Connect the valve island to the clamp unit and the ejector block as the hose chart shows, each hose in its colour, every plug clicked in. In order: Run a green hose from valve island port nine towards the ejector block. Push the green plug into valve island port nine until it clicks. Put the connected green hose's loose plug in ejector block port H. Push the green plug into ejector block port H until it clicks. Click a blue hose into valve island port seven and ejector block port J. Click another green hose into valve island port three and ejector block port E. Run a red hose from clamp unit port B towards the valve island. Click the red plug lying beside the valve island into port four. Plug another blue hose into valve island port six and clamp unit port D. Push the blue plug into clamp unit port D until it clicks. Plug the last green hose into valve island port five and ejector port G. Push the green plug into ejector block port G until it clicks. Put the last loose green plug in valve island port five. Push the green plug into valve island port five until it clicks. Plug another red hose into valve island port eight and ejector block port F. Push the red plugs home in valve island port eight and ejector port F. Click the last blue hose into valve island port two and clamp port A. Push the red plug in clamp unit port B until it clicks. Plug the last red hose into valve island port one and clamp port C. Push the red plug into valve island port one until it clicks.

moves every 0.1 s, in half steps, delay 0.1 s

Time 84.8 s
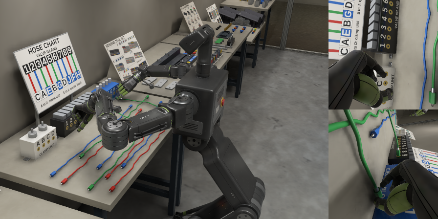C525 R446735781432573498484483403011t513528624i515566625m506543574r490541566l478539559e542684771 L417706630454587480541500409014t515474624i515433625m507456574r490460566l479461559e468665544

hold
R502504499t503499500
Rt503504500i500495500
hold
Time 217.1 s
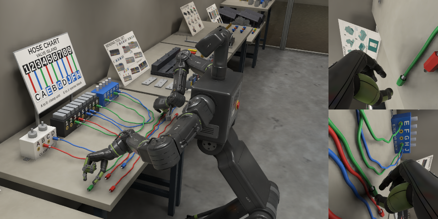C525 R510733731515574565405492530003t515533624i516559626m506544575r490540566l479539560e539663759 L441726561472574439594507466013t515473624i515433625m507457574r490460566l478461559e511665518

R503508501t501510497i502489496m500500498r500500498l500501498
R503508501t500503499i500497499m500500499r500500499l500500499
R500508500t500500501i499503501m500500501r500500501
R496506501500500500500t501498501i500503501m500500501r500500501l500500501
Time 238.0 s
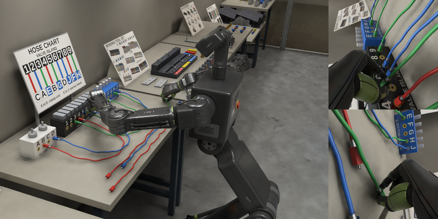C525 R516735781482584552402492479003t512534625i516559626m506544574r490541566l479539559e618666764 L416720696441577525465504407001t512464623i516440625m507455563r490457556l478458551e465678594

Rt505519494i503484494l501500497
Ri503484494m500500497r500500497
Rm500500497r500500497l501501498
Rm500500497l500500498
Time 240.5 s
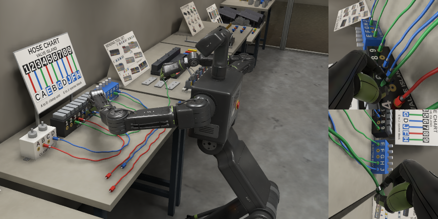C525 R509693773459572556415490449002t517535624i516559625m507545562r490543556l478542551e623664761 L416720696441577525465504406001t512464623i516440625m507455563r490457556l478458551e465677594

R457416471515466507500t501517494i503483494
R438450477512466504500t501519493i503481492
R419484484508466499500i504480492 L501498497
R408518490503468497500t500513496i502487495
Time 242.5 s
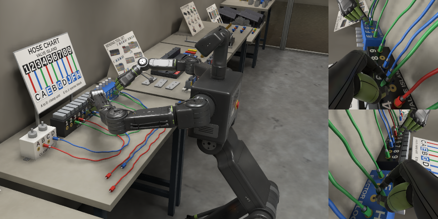C525 R444720768439576520464496407002t514535625i516559626m507545562r490543556l478542551e552673765 L416719696441576525465504407001t512464623i516440625m507455563r490457556l478458551e465677593

hold
hold
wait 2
R501502497499500498500 L499502498499500496500
R499510498498502494500 L499508498497498493500
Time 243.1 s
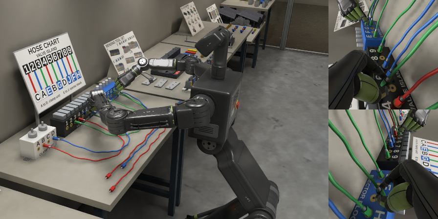C525 R444720768439576520464496407002t514535624i516559626m507545562r490543556l478542551e552673765 L416720695441577525465504407001t512464623i516440625m507455563r490457556l478458551e465677594

R496520500496502491500 L497516499496496489500
R496524500496502491500 L496522500494494485500
R497522499498502494500e481502490 L496524500496496489500
R497516499 L498522501498498494500
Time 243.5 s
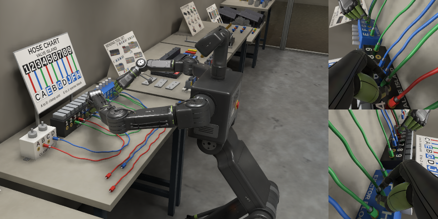C525 R443725768444580519463496407002t514535624i516559626m507545562r490543556l478542551e548674763 L415724696448583521468503405001t512464623i516440625m507455563r490457556l478458551e466679598

R496506501 L496512500
R494500500 L492500501
R491498499 L490496502
R490498502 L490498502
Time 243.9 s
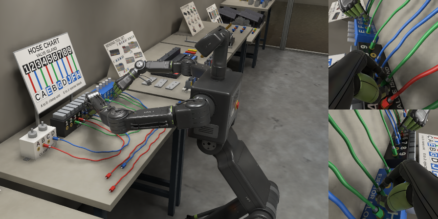C525 R442727769444581519463496407002t514535624i516559626m507545562r490543556l478542551e545675762 L414727696448583520468503405001t512464623i516440625m507455563r490457556l478458551e466680600

R490496502 L491498499
R492494501502500499500t501512496i502487495 L491496499
R494496502t500514495i502485494 Lt501490497i502510497
Rt499516494i502483493 Lt500488496i502512496
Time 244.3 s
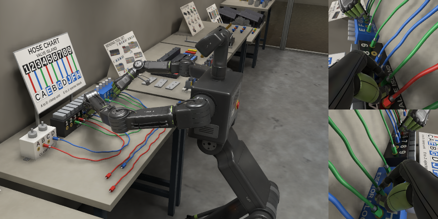C525 R440727770445581519463496407002t516535624i517558626m507545562r490543556l478542551e543675760 L412727697449583520468503405001t513464623i516440625m507455563r490457556l478458551e467680602

Rt500518494i503482493 L497498497t500486495i502514495
Rt500520493i503480492 Lt501484494i502516494
Rt500521492i503479491 Lt502482493i503518493
Lt502482493i503519493
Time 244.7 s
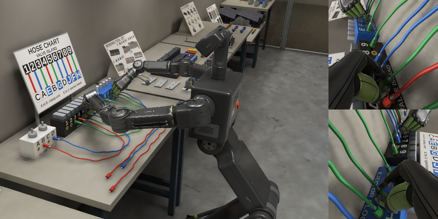C525 R440727770445581519463496407001t515535624i516558625m507545562r490543556l478542551e542675760 L412727697449583520468503405000t512463623i516441625m507455563r490457556l478458551e467680602

R496494500
Li503518493
hold
hold
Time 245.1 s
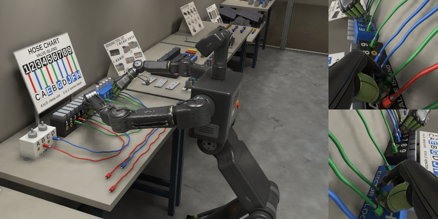C525 R440727770445581520462497407001t515535624i521557625m507545562r490543556l478542551e542675760 L412727697449583520468503405001t512464623i516441625m507455563r490457556l478458551e467680602

R500496494
R502496493t502521492
R505498490
R508500486
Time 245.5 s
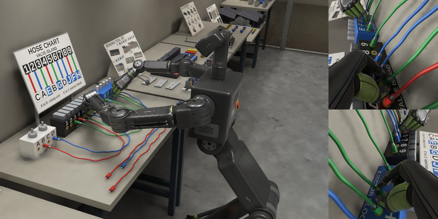C525 R440727770445581520462497407001t514535624i521557625m507545562r490543556l478542551e543675761 L412727697449583520468503405001t512464623i517441625m507455563r490457556l478458551e467680602

R506500487
R500500496t504518494i498482492
R496498500t506511497i496488495
R494496500t507508498i497490496
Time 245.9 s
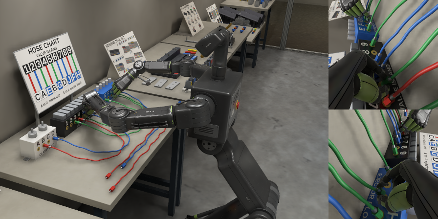C525 R440727769444581519463496407001t511536624i518557625m507545562r490543556l478542551e543675761 L412727697449583520468503405000t512463623i517441625m507455563r490457556l478458551e467680602

R493494503t507511497
R493496505t505514496i502488496
Rt501517494i502486495
R499496498t499514496i502488496
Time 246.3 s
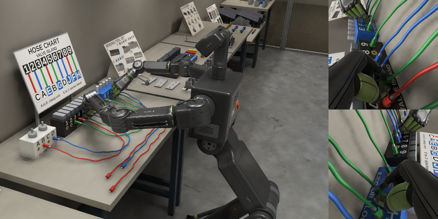C525 R440728769445581519463496407002t518534625i516558625m507545562r490543556l478542551e542676760 L412727697449583520468503405000t512463623i517441625m507455563r490457556l478458551e467680602

Rt499516495i503486495 Lt503481493
Rt499520493i503481492
R496492501t499523491i504478490
R494490502t499524490i504476489
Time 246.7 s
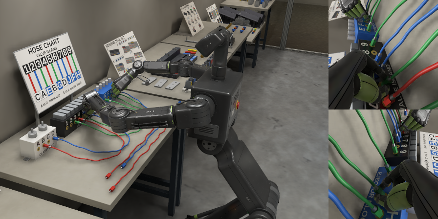C525 R440727769445581519463496407002t517535625i516558625m507545562r490543556l478542551e542675760 L412727697449583520468503405001t512463623i517441625m507455563r490457556l478458551e467680602

R491490504
R487492505
hold
hold
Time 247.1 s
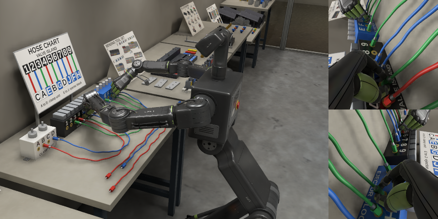C525 R439727770445581519463496407001t518535624i520558625m507545562r490543556l478542551e540675758 L412727697448583520468503405001t512463623i517441625m507455563r490457556l478458551e467680602

hold
R493492498t498526489i501474487 L494496500t505478491i503522490
R491488499t499528487i502472485 L487496501t505474489i504525488
R484488502t498529487 L479494502t504473488i503525488
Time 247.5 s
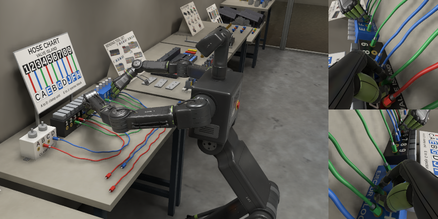C525 R439727770445581519463497407001t518535624i518558625m507545562r490543556l478542551e539675758 L411726697449584520468503405000t513464623i519441625m507455563r490457556l478458551e467680603

R477490507 L475496501t504473488
R476492509 L472496500
R481496507t501529486i505472486 L471498498
R482498509 L478502498
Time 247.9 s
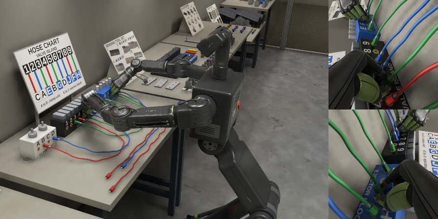C525 R437726771445582518463496407001t519535624i516557625m507545562r490543556l478542551e535675755 L409726698449584521468504405000t515463623i517441625m507455563r490457556l478458551e468680607

R482500509 L478504498
R481502507 L478506498
R482504505 L480508497t503474488i504527487
L482508498
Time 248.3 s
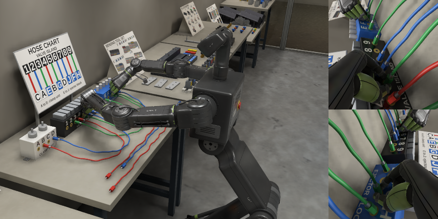C525 R437725771445581518464496407001t521536624i517557625m507545562r490543556l478542551e534675754 L409726698449584521467504406000t516463623i517441625m507455563r490457556l478458551e468680608

R487502505501502502500 L483504496
R494500502 L491504493
R502500499 L499502492
R505500496 L505502492
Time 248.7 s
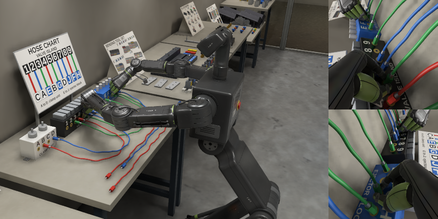C525 R437726771445581518463496407001t520535624i517557625m507545562r490543556l478542551e537675757 L410726698449583521468504405000t516463623i516441625m507455563r490457556l478458551e467680605

R506498493 L507500491500498500500
R507496495 L505500492
hold
Rt499522492i503479491
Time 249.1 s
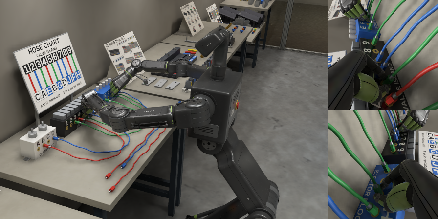C525 R437726770444581519463496407001t519536624i517558625m507545562r490543556l478542551e540675759 L410726698449583520469504405000t514463623i516441625m507455563r490457556l478458551e467680603

Rt499514495i502486495r500501499
Rt499514496i500487495
Rt500516495i498485494
Rt501514495i501486495
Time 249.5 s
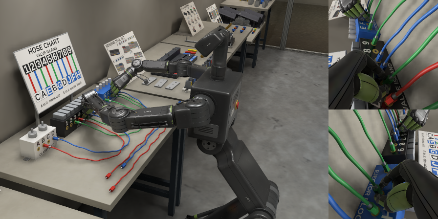C525 R438726770444581519463496407002t517535624i516558625m507545562r490543555l478542551e540675759 L410726697449583520469504405000t514463623i516441625m507455563r490457556l478458551e467680603

Ri502487495
R497498499i502487496 L499498498t506476489i505525488
R490500502t501513496i502488496 L492496501t506477490i505524489
R486500503t501514496i502487495 L487496501t505480492i504521491
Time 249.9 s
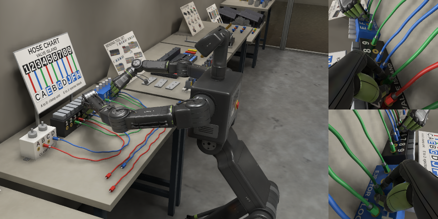C525 R438726770445581519463496407001t519535624i516559625m507545562r490543555l478542551e539675758 L410726698449584520468504405000t514463623i516441625m507455563r490457556l478458551e467680604

R487500505t500515495i503484494 L485498501t504479492i504522491
R493500503t499508498i501492498 L491500499t501489496i502511496
R498500501t499500500i500500501 L499500496t498500500i499500500
R503500497t499498500i499503500 L503500497t497502500i498498500e496492491
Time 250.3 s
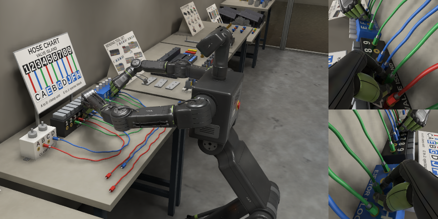C525 R437726770445581518463496407002t521535624i516559626m507545562r490543555l478542551e537676756 L410726698449584520468504405001t517464623i517440625m507455563r490457556l478458551e468680606

R503500497t499496500i499504500 L506500498t498504500i498496500
R505498496t498495499i499507499m500500502r500499502l500499501 L507496497
Rt496494500i499507500m500497504r500498506l501497503
R518500491499500498500t496497500i499507500m500499505r500498504l500499504e514494510 L519498493500504500500t500503500i500500499m500500502r500501502l500501501
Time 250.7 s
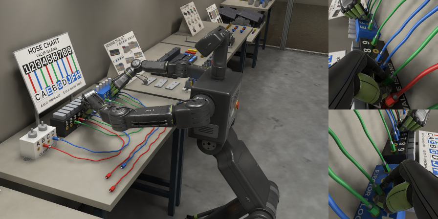C525 R437726770444581519463496407008t519530624i516563625m507545563r490543556l478541551e539676758 L410726698449584520469503405006t515467623i515436625m507455563r490457556l478458551e467679604

R540506482499498496500i499505500m500499508r500498507l500499503 L542506486502508499500t500503500i500499500m500503504r500503503l501503503
R542506482498496494500i500501500l500499506 L545508483502508499500t500503501m500500505r500501505l500501504
R525504488t499500500i500498500r500499505 L525504488t500502501m500502505r500501503l500501503
Rm500500502r500500502 L507500497500502500500m500500507r500499505l500499504
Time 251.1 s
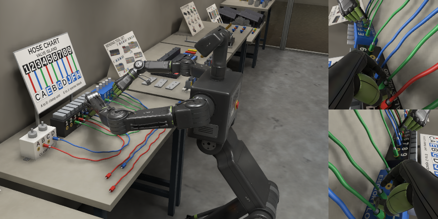C525 R444728768446583517464496407013t516528624i515568625m507543571r490540564l478539557e546675762 L417727696450583523464504407010t515471624i515435625m507456567r490459560l478460554e466680597

Rm500500502r500500502 L499500498t500501500r500501505l501501504
Rr500500501 Lm499499504r500501505l501501504
Ri500499500
R503496492m499501501 L503498497m500500502
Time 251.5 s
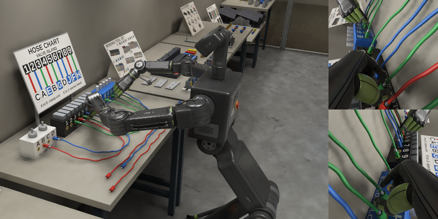C525 R444728768447583517464496407012t515528624i515566625m507543573r490540566l478539559e546675762 L417728696450584523464504407011t515472624i515435625m506457573r490460565l479461559e466681598

Rt500505500i500496500 Lt500495500i500504500m500500501
Ri500496500
Ri500495500 Li500504500
R501498497t500504500i501495500 Lt500496500i500504500
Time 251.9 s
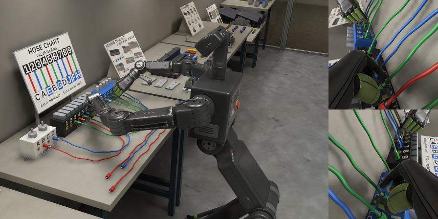C525 R444728767447583517464496407006t515532624i515563625m506544574r490540566l478539559e546675762 L417728696450583523464504407005t515468624i515438625m506457574r490460566l479461559e466681598

Rt500504500i501495500 Lt500496500i500504500
Rt500504500i501495500 Lt500496500i500504500
Rt500504500i500495500 Lt500496500i500505500
Rt500499500i500495500 L501498497t500501500i500505500
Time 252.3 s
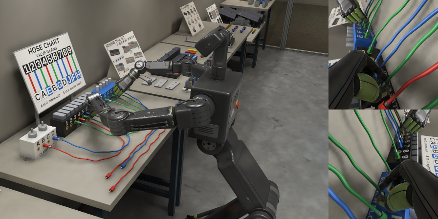C525 R444728767447583517464496407000t515535625i516557626m506544574r490540566l478539559e546675762 L417728696450584523464504407000t515464624i516442625m506457574r490460566l479461559e466681598

Rt500505498i500495498
Rt501517494i502485494m500500498r500501498l501501498 Lt501489496i502510496m500500499r500500499l500500499
Rt503529488i505475487m500500497r500500497 Lt503476491i504519491m500500497r500500497l500500498
Rt504531486i506472485l501501497 Lt504468486i506527485l501500497
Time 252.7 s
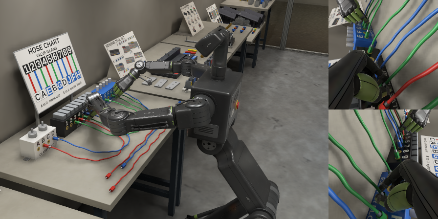C525 R444728767447583517464496407000t515537624i516555625m506544573r490540565l479539558e546675762 L417728696450584523464504407000t515464624i516445625m506457574r490460565l479461559e466681598

R499494498t503529487m500500497r500500497 L499496498m500500497r500500497
R494492502m501500497r500500497l500500498 L495492498m500500497r500500497l501499497
R490490506r500500497l500500498 L489492500m500500497
R485490506m500500497r500500497l500500498 L483492500m500500497r500500497l500500498
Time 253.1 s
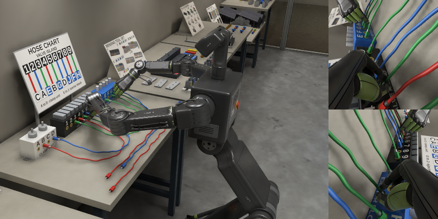C525 R444728768447583516465496407000t516538624i516554625m506544569r490540562l479540556e545675761 L417728696450584523464504407000t516462624i516445625m506456570r490460561l479461555e466681599

R481492505 L477494502m500500497r500500497l500500498
R477494507m500500497r500501497l500501498 L475494503
R477494507 L479498502t501479490i504519490m500500497r500499498l500499498
R481494507i505474486m500500497l500501498 L487498499i505522488m500500497r500499498
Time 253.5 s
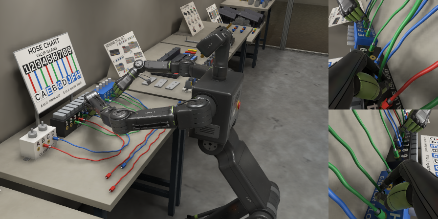C525 R442728769448584516465496406000t517540624i517552624m506544566r490541558l479540553e541675759 L414727697450584523464504407000t519456622i517450623m506456566r490460559l479460553e467681602

R488492507m500500497r499501498l500501498 L492500497t499481491i504519490
R491488505i504479489 L498500494t498489496i503514494m500499498r499499498l500499499
R499486503m500501498 L506500493t497493497i502510496m500499498
R507486495501502504500t495495502i499502502m500499511r500499510l501497509 L518496495r500499499l500499499
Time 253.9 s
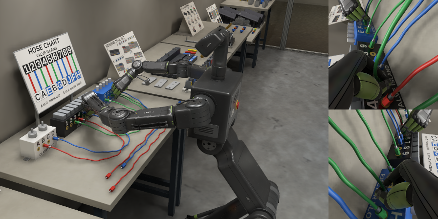C525 R441729769448584516465496406000t520543623i517550624m506544563r490542556l478542551e540676759 L412728696450583523464504407000t520457623i520448625m506456563r490459556l478459551e467681601

R514486491i499501501 L525494497r500498499
R515486490t495494502i500499501 L522494496
R514490491i501496499 L516496496t498490497
Rt498503499i500498499 Li501512495
